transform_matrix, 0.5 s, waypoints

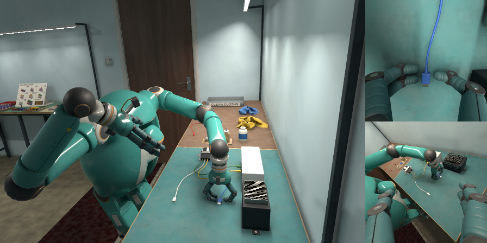R 330 -333 368, 29 73 -61, 73 -59 -35, 126, tips 0 -75 146, 12 74 147, -12 74 147. L 492 -103 -1, 0 0 -100, 100 6 0, 26, tips 0 22 130, 12 -21 130, -12 -21 131. Base. Camera 701 -926 631, -37 87 -31, 93 37 -7
right matrix: 0.614 0.732 0.294 0.330 0.347 -0.586 0.732 -0.333 0.709 -0.347 -0.614 0.368; gripper: 0.126; thumb: 0.000 -0.075 0.146; index: 0.012 0.074 0.147; middle: -0.012 0.074 0.147
left matrix: -0.058 0.998 0.001 0.492 0.998 0.058 -0.002 -0.103 -0.002 0.001 -1.000 -0.001; gripper: 0.026; thumb: 0.000 0.022 0.130; index: 0.012 -0.021 0.130; middle: -0.012 -0.021 0.131
base: 0.000 0.000 0.000

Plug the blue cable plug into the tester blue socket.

right matrix: 0.614 0.733 0.292 0.331 0.350 -0.585 0.732 -0.333 0.708 -0.347 -0.615 0.368
left matrix: -0.058 0.998 0.000 0.492 0.998 0.058 0.007 -0.105 0.007 0.001 -1.000 -0.004; gripper: 0.013; thumb: 0.000 0.017 0.129; index: 0.012 -0.013 0.130; middle: -0.012 -0.013 0.130
